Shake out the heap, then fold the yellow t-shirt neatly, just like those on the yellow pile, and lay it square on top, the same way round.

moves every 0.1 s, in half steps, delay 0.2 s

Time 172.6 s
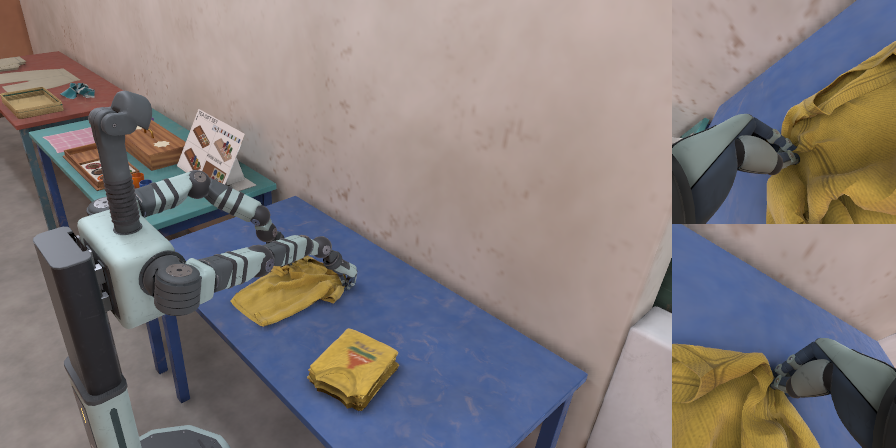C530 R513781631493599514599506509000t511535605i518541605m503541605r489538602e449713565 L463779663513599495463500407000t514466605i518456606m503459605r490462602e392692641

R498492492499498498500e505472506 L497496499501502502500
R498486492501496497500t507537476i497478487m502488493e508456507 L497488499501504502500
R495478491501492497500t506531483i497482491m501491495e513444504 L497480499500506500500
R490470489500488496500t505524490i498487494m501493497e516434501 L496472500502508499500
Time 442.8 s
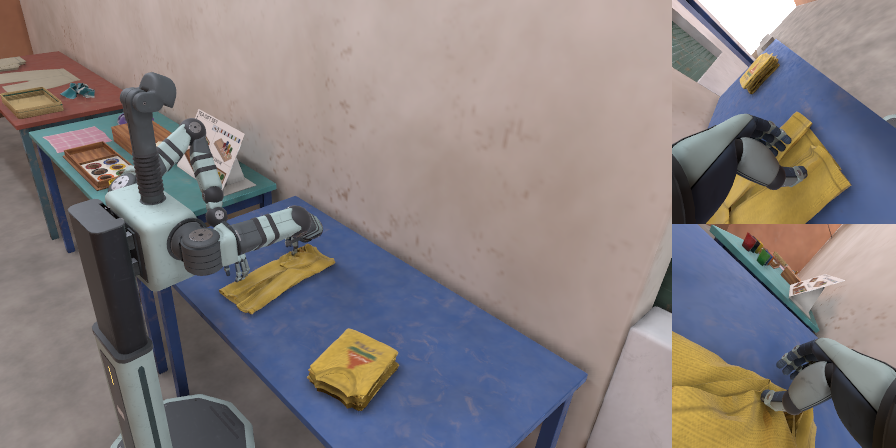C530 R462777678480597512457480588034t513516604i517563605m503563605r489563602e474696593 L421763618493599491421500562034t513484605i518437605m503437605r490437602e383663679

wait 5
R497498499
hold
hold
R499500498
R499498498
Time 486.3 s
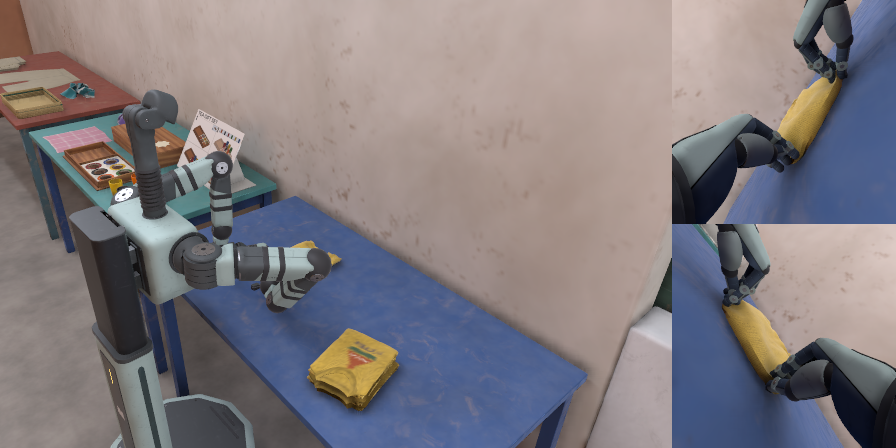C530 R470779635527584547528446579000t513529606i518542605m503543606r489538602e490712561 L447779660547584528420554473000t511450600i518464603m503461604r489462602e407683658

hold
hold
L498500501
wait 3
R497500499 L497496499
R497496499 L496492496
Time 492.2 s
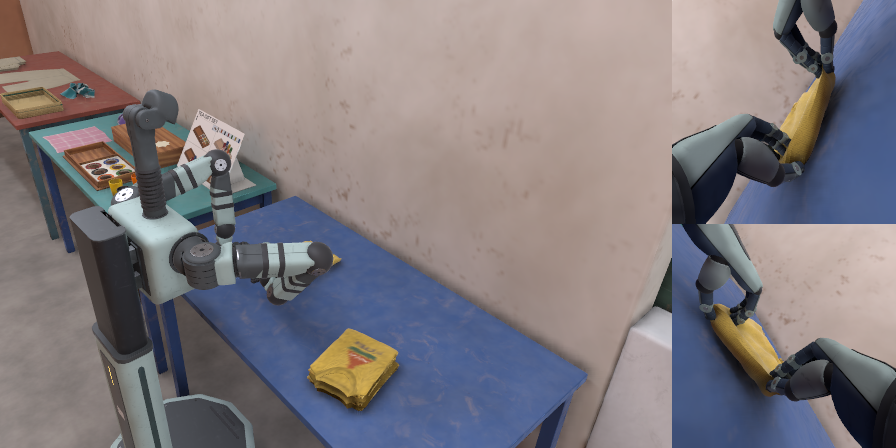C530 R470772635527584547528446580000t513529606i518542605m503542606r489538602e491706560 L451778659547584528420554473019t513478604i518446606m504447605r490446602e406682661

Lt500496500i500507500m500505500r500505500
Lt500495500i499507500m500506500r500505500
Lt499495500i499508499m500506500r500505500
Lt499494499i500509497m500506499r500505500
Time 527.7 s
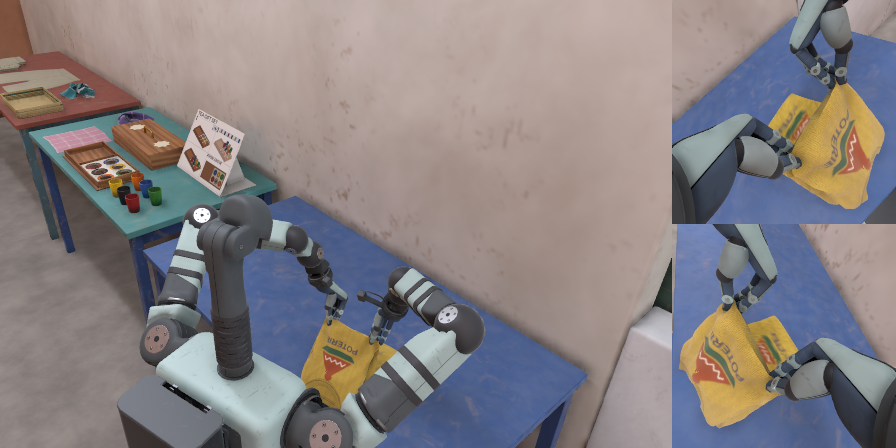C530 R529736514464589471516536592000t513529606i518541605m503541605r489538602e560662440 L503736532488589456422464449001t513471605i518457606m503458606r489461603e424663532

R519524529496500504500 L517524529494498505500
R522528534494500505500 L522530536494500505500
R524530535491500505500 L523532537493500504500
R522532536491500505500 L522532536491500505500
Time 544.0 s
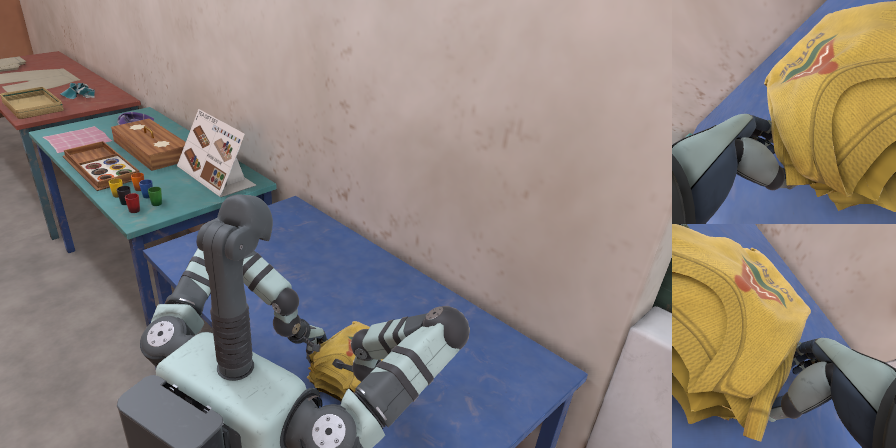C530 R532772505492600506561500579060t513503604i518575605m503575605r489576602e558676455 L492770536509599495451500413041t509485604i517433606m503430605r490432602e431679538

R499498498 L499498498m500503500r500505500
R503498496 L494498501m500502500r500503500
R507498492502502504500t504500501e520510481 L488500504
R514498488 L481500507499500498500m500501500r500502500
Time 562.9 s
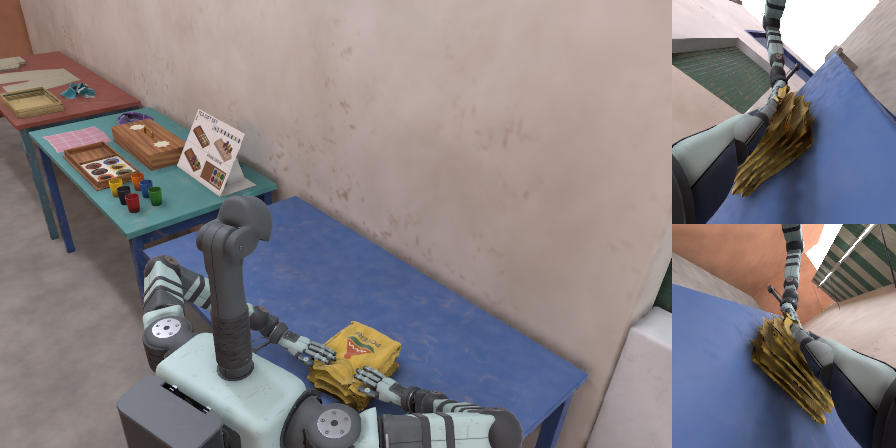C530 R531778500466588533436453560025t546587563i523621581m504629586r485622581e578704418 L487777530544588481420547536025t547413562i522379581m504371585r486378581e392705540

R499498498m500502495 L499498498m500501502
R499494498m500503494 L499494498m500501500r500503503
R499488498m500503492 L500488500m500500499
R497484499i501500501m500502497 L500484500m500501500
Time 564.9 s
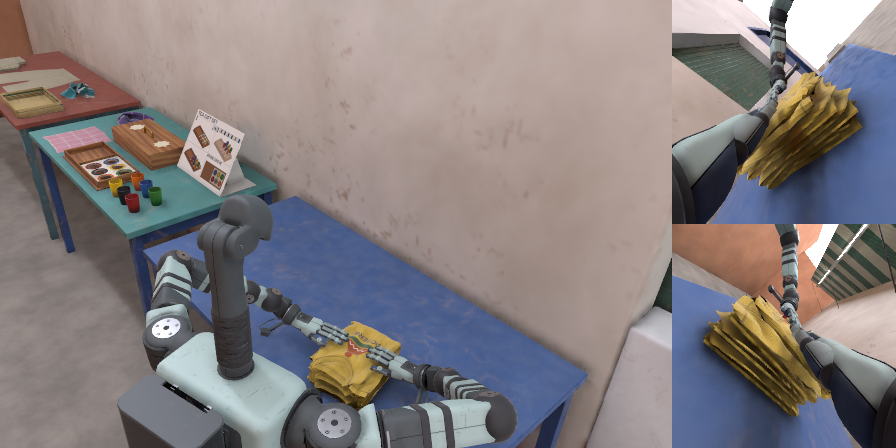C530 R540772512466588532436453561025t546587563i523620581m504629586r485621582e577702425 L495771543543588481419547536025t547413562i522379581m504371586r485378582e399703542

R499520498 L499520498
R499518498 L497516499
R499514498 L497514499
R499508498 L499510498
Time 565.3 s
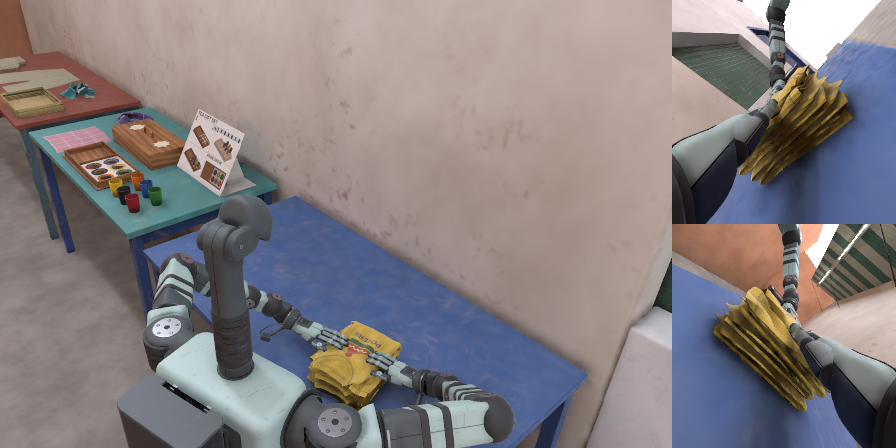C530 R539777512466588532436453560025t546587563i523620581m504629585r485621582e577704426 L495776543543588481419547536025t546413562i522379581m504371585r485378582e401705543

Lm500501500
Rr500500501 Li500502502r500501501
Rm500499501
Ri500499502
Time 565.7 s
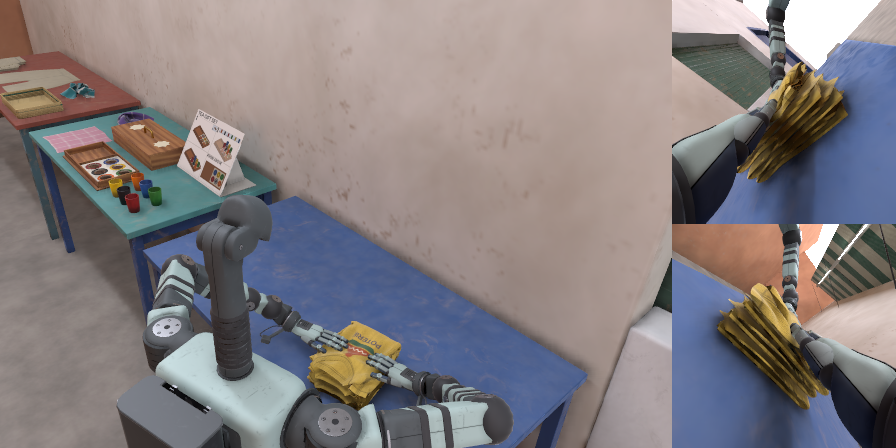C530 R540778512466588533436453560025t546587562i523621580m504629585r485622581e577706427 L495777543544588481420548536025t546413562i522378580m504371585r485377581e402706543

Lm499501501r500502502
Rm500499502r500499501 Lt500500501i500502502
Li500502503
R497500499r500499501 L497500499e497504499
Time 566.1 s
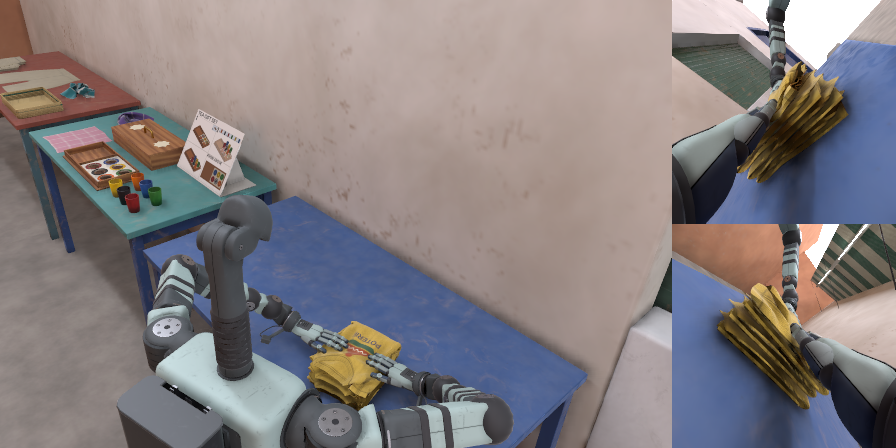C530 R540778512466588533436453560025t546587562i523621581m504629585r485622581e577706427 L495777543544588481420548536025t547413562i522379580m504371585r485378581e402706543

R497498499i499498502m500498502 L497498499r500502502
R497492499r500499501 L497494499m500501501
R499486498t501500500r500499501 L500488500t501500500
R499482498i500499501 L499482498i501502502m500500501r499501502
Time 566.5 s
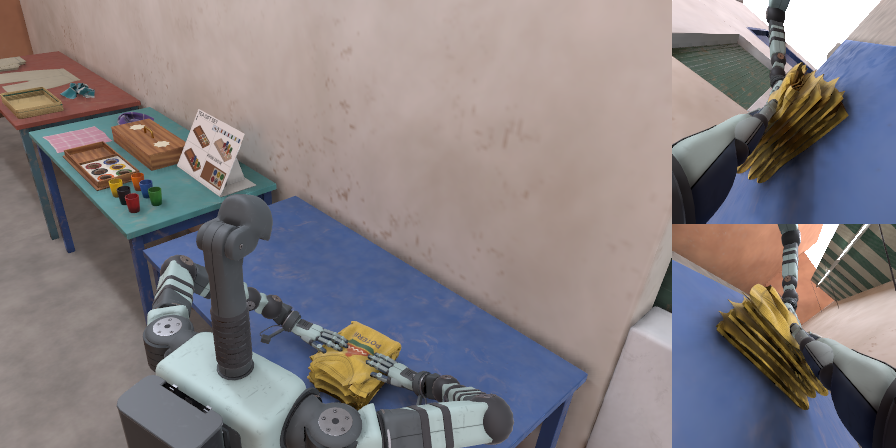C530 R539778512466588533436453560024t546587562i522620582m504629586r485622582e577705427 L495777543544588481420548536025t546413563i522379581m503371585r485379582e401707542

R499478498500500500500m500500499 L497478499
R499476498t499500500i501501499m500501499r500501499 L497474499t499500500i500501500r500499500
R499476498 L499476498i500499498r500499499
R505478509i500501499 L505478506
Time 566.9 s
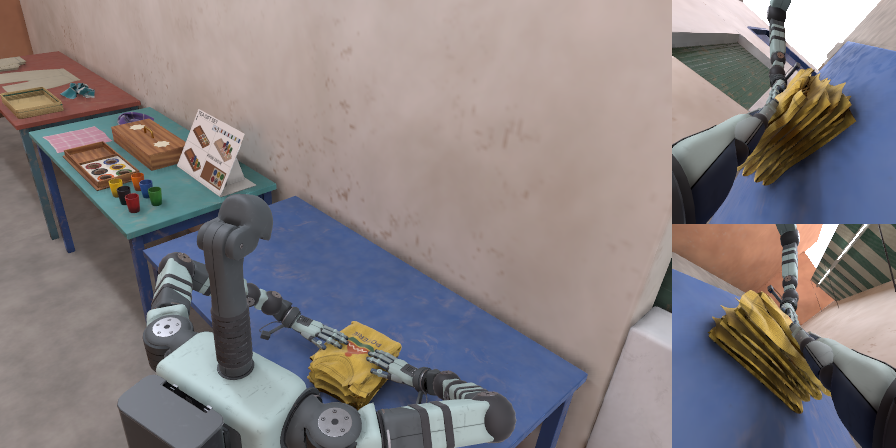C530 R540774512466588532436453560024t547587562i522619583m504628587r485621583e577703426 L495773543543588481419547536024t547413563i523381584m503371586r485379583e400705542

R512482519 L513482518i500498498r500498498
R519486529 L522486529r500498498
R524490535 L524492535r500498498
R523496537 L523498537
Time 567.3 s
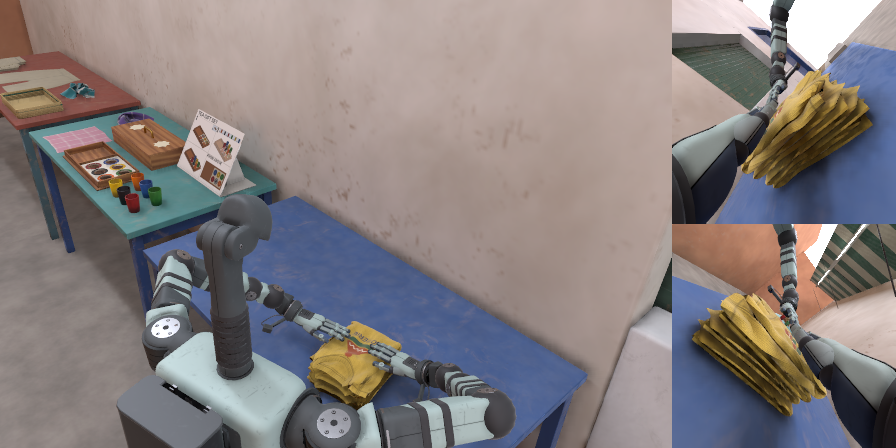C530 R541770515466588532436453560025t546587562i522620581m504629586r485622582e577701426 L497769546543588481419547536025t546413563i523380581m503371586r485378582e400702542

R522504536 L522504536
R521510532 L522510531
R518514527 L520514526
R510520515 L510520515
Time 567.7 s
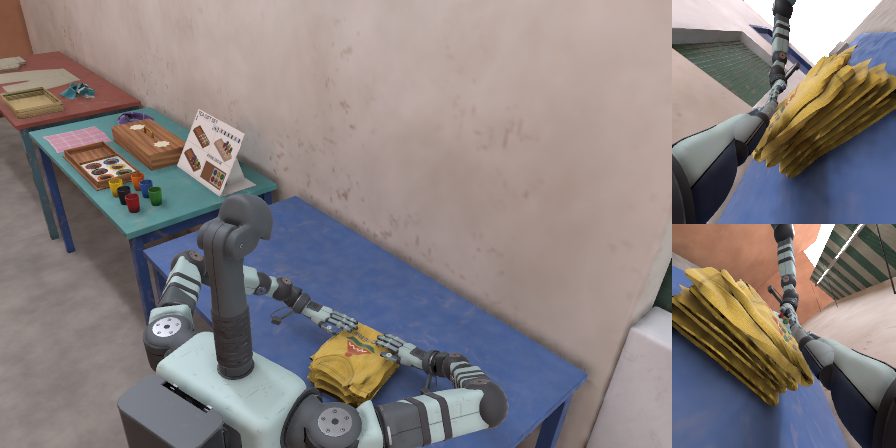C530 R547770524465588532436453560025t546587562i522620581m504629586r485622582e575703433 L502769554543588481419547536025t546413563i523379581m503371586r485377581e408704544

R503524505 L503526505
R499528498 L499528498
R498528496 L498528496
R499518498 L498518496
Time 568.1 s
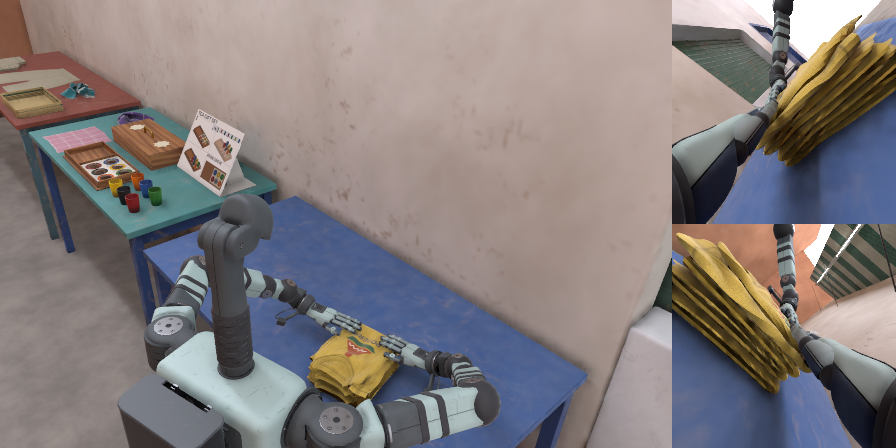C530 R549775527465588532436453560025t546587562i522620581m504629586r485622582e574707438 L505774557543588481419547536025t546413563i523379581m503371586r485377581e413708544

R497508499 L496508497r500501501
L495502498
R497502499 L494502496i499501501r500502502
L494502496t501500500i499501502
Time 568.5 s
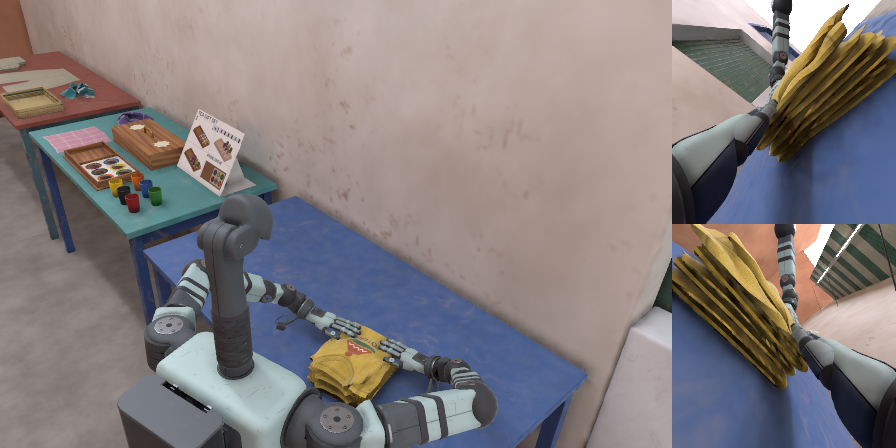C530 R549778527465588533436452560025t546587562i522621581m504629586r485622581e573710439 L504777557543588481419547536026t546413563i523379580m503371585r485377580e414710544

R496500500t501500501 L494500496m501501501r501502502
Rr500499501 L494500496i500502502
Li501501501
Ri501499501m500499500 Li501501501
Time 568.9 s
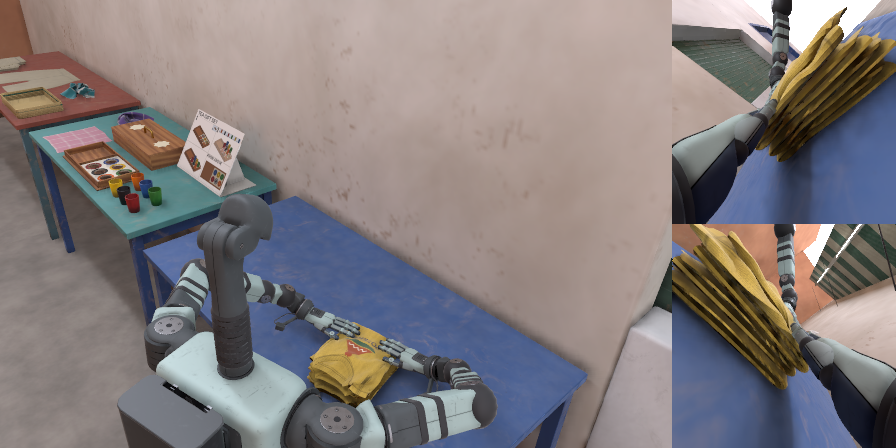C530 R548778527465588533436452560025t547587562i522621581m504629586r485622581e573710439 L504777556543588481419547535026t547413563i522379581m503371585r485378581e413710544

Li501502502
Lm501501501r500502502
Ri500499501 Li501502502
hold
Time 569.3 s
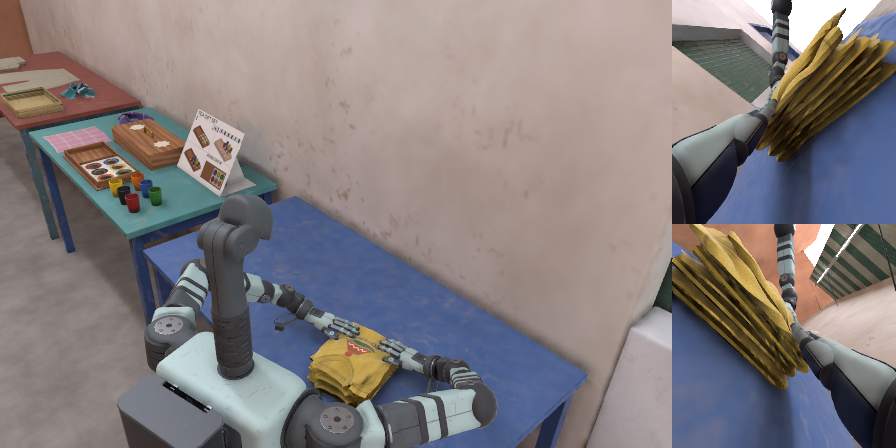C530 R548778527465588533436452560025t547587562i523621581m504629585r485622582e573710439 L504777556543588481419547535025t547413563i522379581m504371585r485378582e413710544

Rr500500499
Lt500500499
Rm500500501
Lr500501501
Rr500500501 Lt500500501
hold
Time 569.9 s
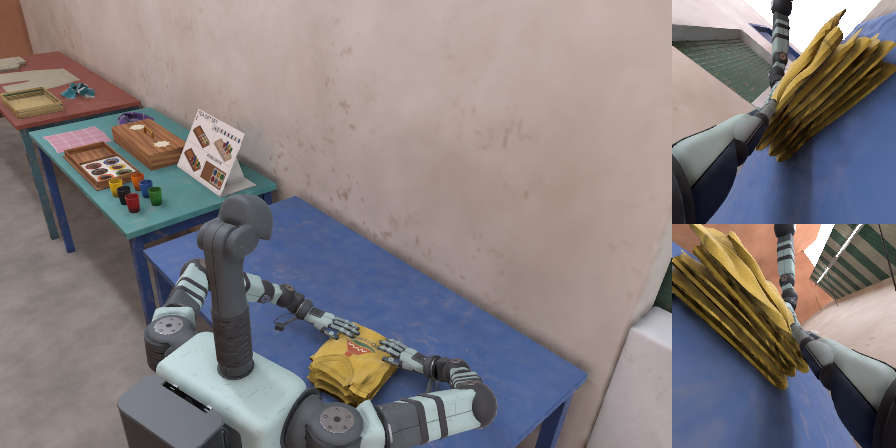C530 R548778527465588533436452560025t547587562i523620581m504629585r485622581e573710439 L503777556543588481419547535025t546413562i522380581m504371585r485379582e413710544

hold
Lm500501501
Rt500499501 Lt501500500
Li501501502r500501502
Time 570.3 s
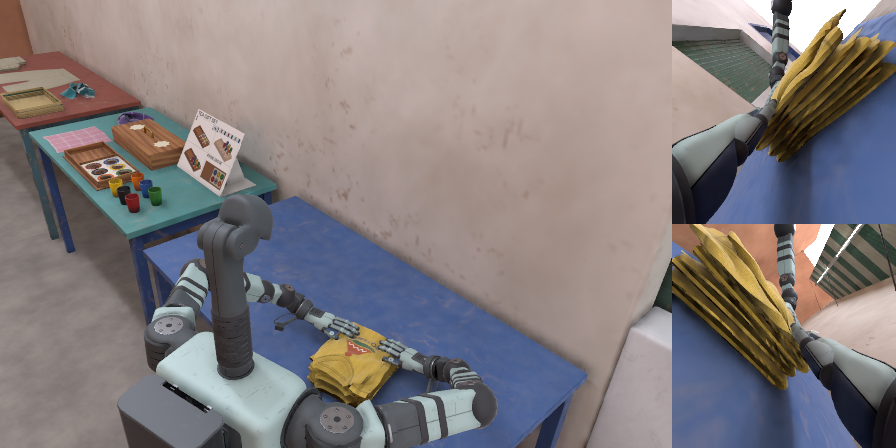C530 R548778527465588533436452560025t547587562i522620581m504629586r485622582e573710439 L503777556543588481419547535025t547413563i522380581m504371586r485379582e413710544

R498498501 L496500497
R498498501499500498500 L496498497501500502500t499500500
R499496498 Li501502502
R499494498499500498500i500499501 L499496498501500502500
R499492498 L499492498i501501500
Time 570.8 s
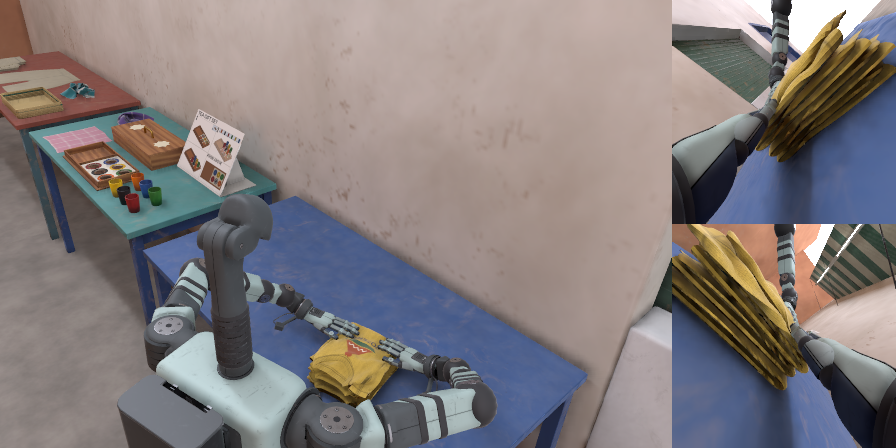C530 R548778527465588532436453561025t547587563i523620581m504629586r485622582e573709439 L503777556543588481419547535025t546413562i522380582m504371586r485378582e413710544

R499490498499500498500 L497488499501500502500
R499486498e500498500 L497486499
R499484498499500498500t500501500i500501500e503494496 L497484499501500502500m500499500r501500500
R501482497e502490499 L497482499i500499499r500499499
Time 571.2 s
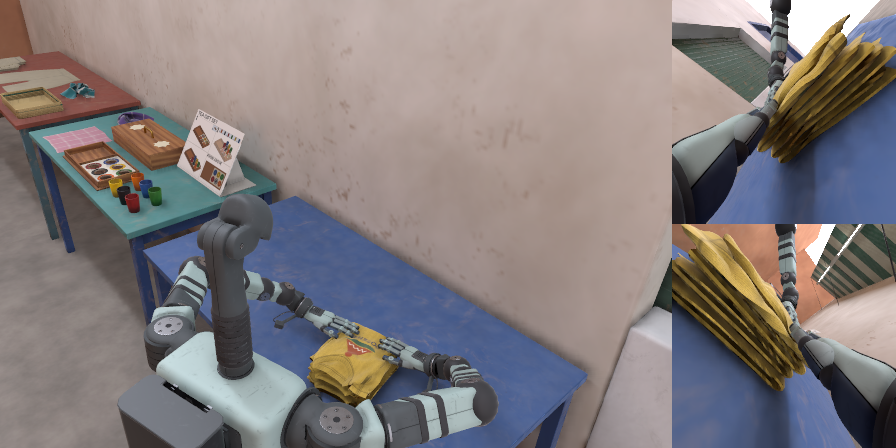C530 R549777527466589532436454561025t547587563i523620582m504629586r485622582e573708439 L503775556542589481419546535024t546413562i523381582m504372586r485379583e412708544

R500480496499500498500e500488500 L497480499503500501500i499499499
R500478496e503488496 L497478499501500502500
R500478496496502497500e504484496 L497478499502498504500r500499498
R501476493496502496500 L495478498503496505500
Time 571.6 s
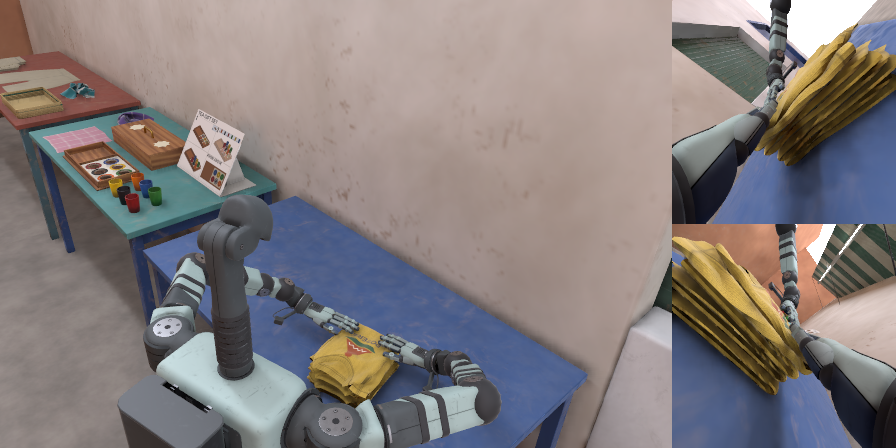C530 R549773527467589531435455561025t547587563i523621582m504629586r485622582e574705438 L503772557541589482418545536025t546413562i523380581m504371586r485378582e411706544

R504472489496504496500 L488474499504496507500
R504472482493508495500 L482470500502494508500r500499499e479480497
R506466477493508495500 L479466497502492508500r500498498e473478496
R505462470493508495500 L472464498505492509500r500499498
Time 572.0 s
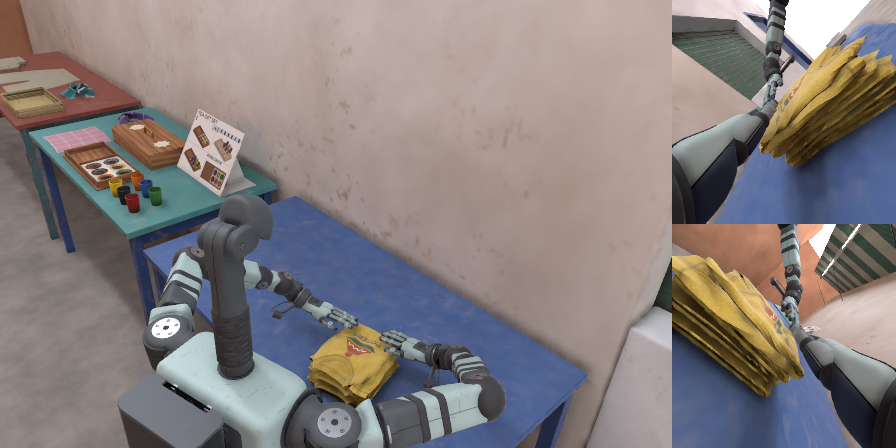C530 R550768525471591529436459564025t547587563i523621582m504629586r485622582e575701435 L501767557538591485415541534025t546413562i522380581m504371586r485379583e409701544

R508460467494508492500 L468460498505492509500r500498498
R510460466494508492500 L465460497503492510500r500500499
R510460466493508495500 L463460498503492510500r500501500
R510460466491508496500 L462460499503492510500r500501501
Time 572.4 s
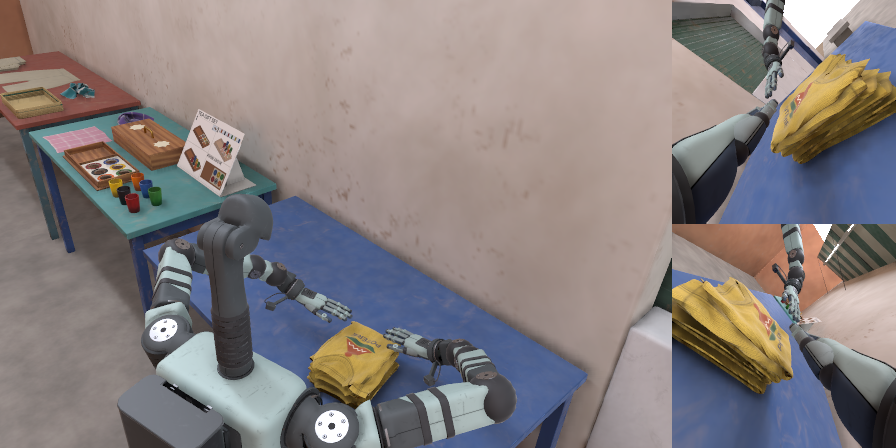C530 R552760519477594526438466570025t547587563i523621582m504629586r485622582e576692428 L495759557533594489411534529025t546413562i522380581m504371586r485377581e402694542

R508460467491512496500 L461462497501490511500
R507460470489518496500 L461462497499486512500
R505462470486526498500 L460460496498480514500
R505460470484530499500 L457460495496476515500
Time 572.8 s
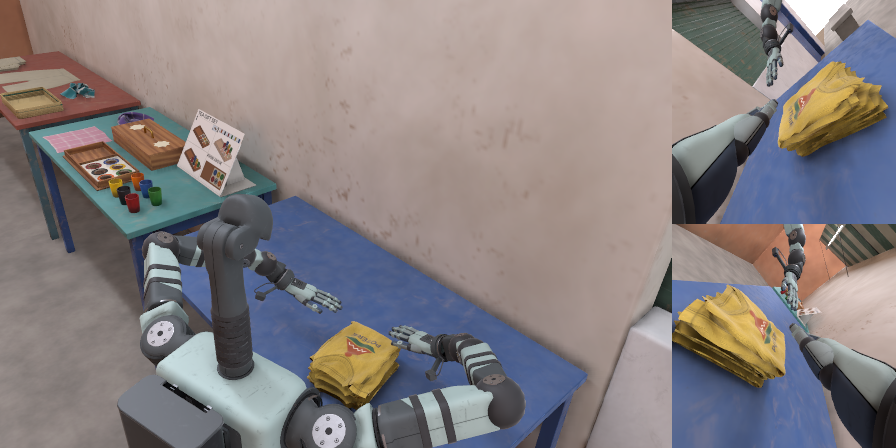C530 R554752512483596522443472577025t547587563i523621582m504629586r485622582e576685419 L486751557526596492406527523025t546413562i522380581m504371586r485378582e393687539

R505460470484532499500 L453460495496474515500
R503460471484534499500 L450460494495474516500
R502462472485532501500e494484474 L450462494494476514500
R503464474485530501500 L450464494496478513500
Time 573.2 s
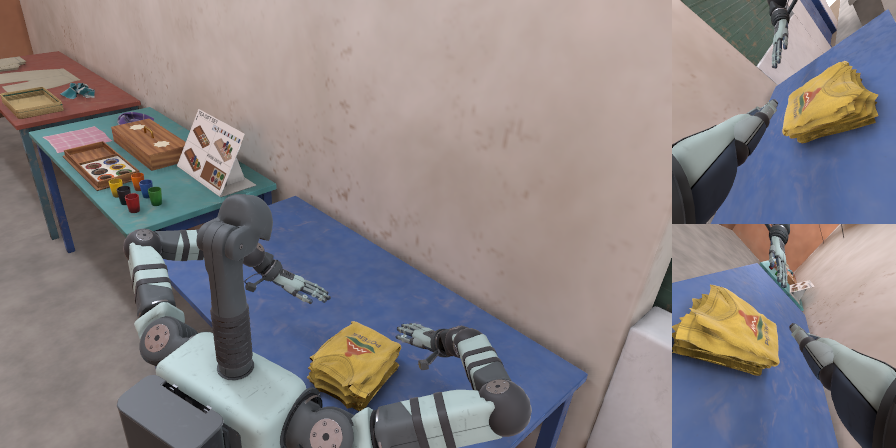C530 R556743505488598514462483591025t547587563i523621582m504629586r485622582e575679411 L477743556517598494402517505025t546413562i522380581m504371586r485378582e384682534

R503466476487526500500 L452466493497480513500
R502468477488524499500 L456468493497482513500
R501474479491520500500 L463474494496484511500
R500478482491518500500 L468478494497488508500
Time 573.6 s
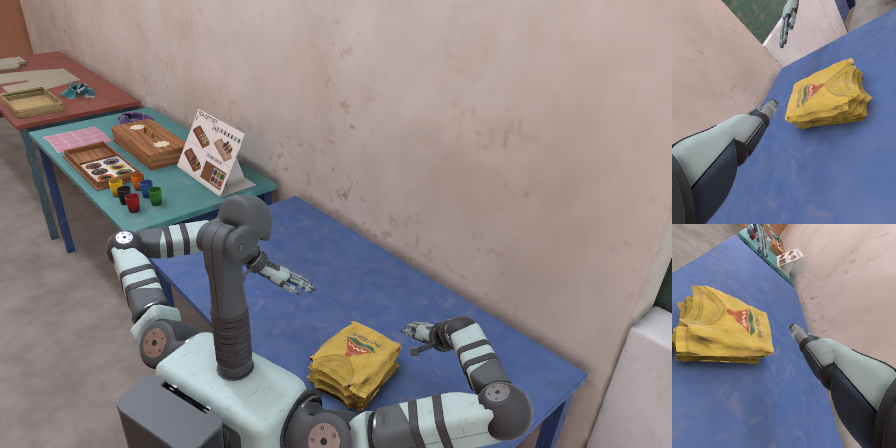C530 R557736500490599506483492598025t547587563i523621582m504629586r485622582e573675405 L466735555508599492401507488025t546413562i522380581m504371586r485378582e376680529

R502482486493514499500 L473482496496490506500
R499486489496510500500 L479484495498492505500
R499490494496506502500 L487490496500494504500
R500494496496504500500 L492492497
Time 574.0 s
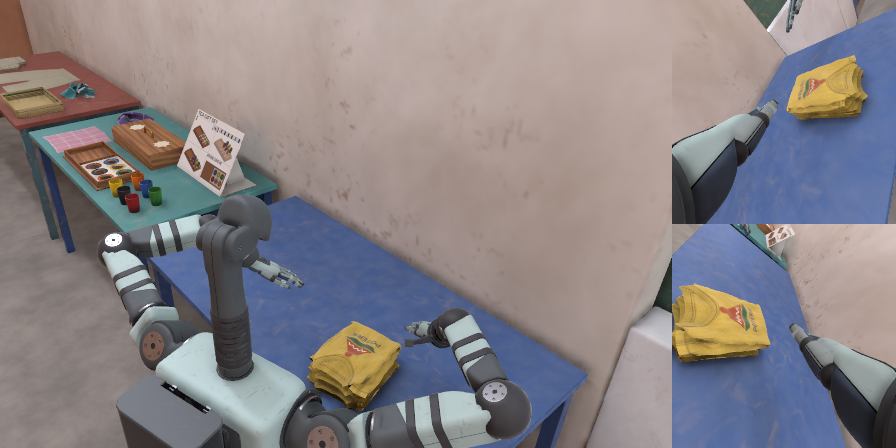C530 R557732497490600501496498600025t547587563i523621582m504629586r485622582e572672403 L459731554504599490402502479025t546413562i522380581m504371586r485378582e372679525

L495496498
R498498496500500500500
hold
hold
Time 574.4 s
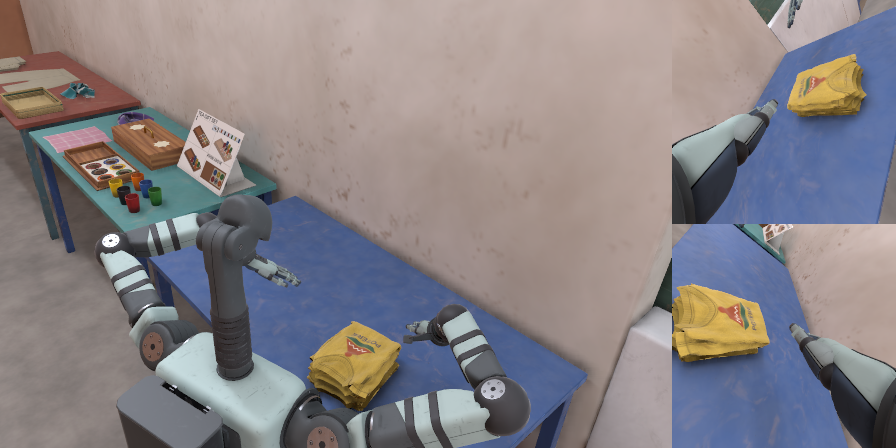C530 R557731496490599499498500600025t547587563i523621582m504629586r485622582e571670404 L457730554502600491403500477025t546413562i522380581m504371586r485378582e371679525

Lt501500500m500499498
Lt509507504i499504505m500501501
Lt519528517i498513513m500509508r501505505
Lt511552532i497520517m500521516r502512511
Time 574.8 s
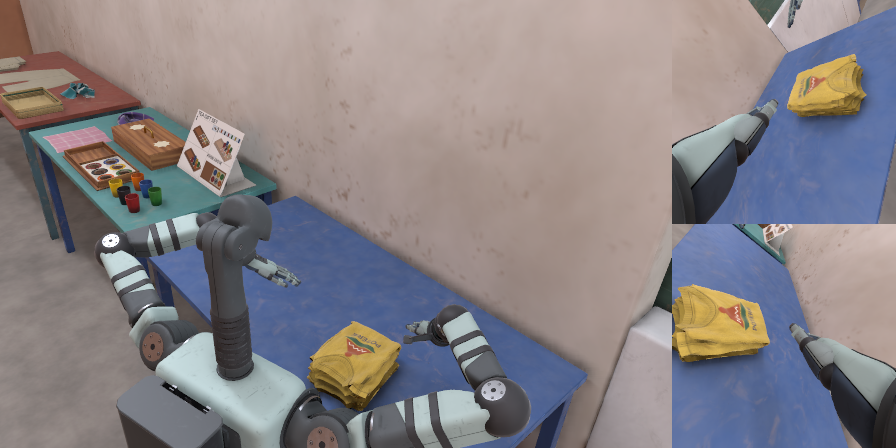C530 R557731496490599500498500600025t547587563i523621582m504629586r485622582e571671403 L457730554502600491403500477025t547413563i522380581m504371585r485378582e371679525

Lt483571537i496525517m500532517r503518514
Lt451572525m500529511r503520513
Li499511505r502515508
Lt472525499i500505502r501513505
